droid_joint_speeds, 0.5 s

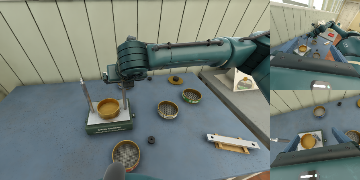R joints 99 25 -89 117 55 -87 -90, 485 -20 226, 69 10 -71, 9 -99 -4, 110. L joints 17 54 61 135 -48 87 1, 239 271 427, 50 -85 -16, -86 -50 -3, 110. Torso joints 398. Base. Head -8 40. Camera 113 -12 485, 76 -11 -64, -14 -99 0

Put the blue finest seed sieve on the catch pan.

[-0.12, 0.15, 0.04, -0.59, 0.03, 0.58, -0.73, 0.00, 0.00, 0.00, 0.00, 0.00, 0.00, 0.00, 0.00, 0.00, 0.000, 0.000, 0.000, 0.000, 0.00, 0.00]
